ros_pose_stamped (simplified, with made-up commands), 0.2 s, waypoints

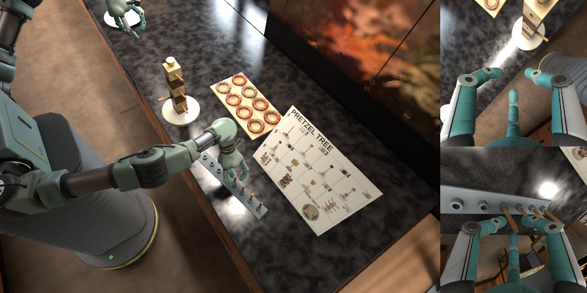R 647 -399 991, -3 -42 -91, -6 -90 42, 30, tips 0 -23 147, 20 12 147, -20 12 147. L 584 237 1278, 23 -15 -96, -36 -93 6, 45, tips 0 31 147, 26 -15 146, -26 -15 147. Base. Camera 395 -674 1888, 27 41 -87, 84 -54 1
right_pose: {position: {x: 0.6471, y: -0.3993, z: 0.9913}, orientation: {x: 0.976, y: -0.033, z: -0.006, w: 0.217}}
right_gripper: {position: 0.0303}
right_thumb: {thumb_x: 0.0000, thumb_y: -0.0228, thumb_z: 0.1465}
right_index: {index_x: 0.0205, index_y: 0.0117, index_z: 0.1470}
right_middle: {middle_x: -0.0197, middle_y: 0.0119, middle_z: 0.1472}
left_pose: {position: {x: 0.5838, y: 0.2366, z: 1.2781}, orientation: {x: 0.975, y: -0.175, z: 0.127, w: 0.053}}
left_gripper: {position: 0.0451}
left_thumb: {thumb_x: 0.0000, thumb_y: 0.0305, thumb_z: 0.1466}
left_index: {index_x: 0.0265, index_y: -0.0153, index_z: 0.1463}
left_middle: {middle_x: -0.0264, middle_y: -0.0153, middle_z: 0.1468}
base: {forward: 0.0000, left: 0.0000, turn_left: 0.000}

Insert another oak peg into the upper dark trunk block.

right_pose: {position: {x: 0.6472, y: -0.3994, z: 0.9916}, orientation: {x: 0.976, y: -0.027, z: -0.006, w: 0.217}}
right_gripper: {position: 0.0000}
right_thumb: {thumb_x: 0.0000, thumb_y: -0.0117, thumb_z: 0.1465}
right_index: {index_x: 0.0095, index_y: 0.0057, index_z: 0.1460}
right_middle: {middle_x: -0.0101, middle_y: 0.0058, middle_z: 0.1470}
left_pose: {position: {x: 0.5838, y: 0.2364, z: 1.2780}, orientation: {x: 0.975, y: -0.175, z: 0.127, w: 0.053}}
left_gripper: {position: 0.0446}
left_thumb: {thumb_x: 0.0000, thumb_y: 0.0308, thumb_z: 0.1466}
left_index: {index_x: 0.0264, index_y: -0.0153, index_z: 0.1462}
left_middle: {middle_x: -0.0262, middle_y: -0.0153, middle_z: 0.1469}
base: {forward: 0.0000, left: 0.0008, turn_left: 0.000}
